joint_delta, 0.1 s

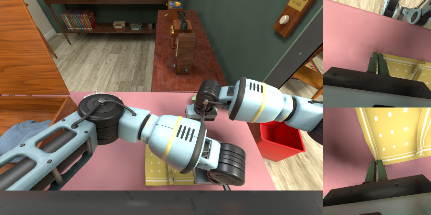R joints 96 35 -89 99 -107 81 65, 489 -151 14, 0 2 -100, 0 100 2, 7. L joints 98 -14 -103 95 72 -83 -67, 266 -152 14, 0 -1 -100, 0 100 -1, 5. Torso joints 416. Base. Head 0 52. Camera 183 0 536, 62 0 -79, 0 -100 0

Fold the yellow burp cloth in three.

R500497498498498501502499 L500503497504497502502499 B500500500
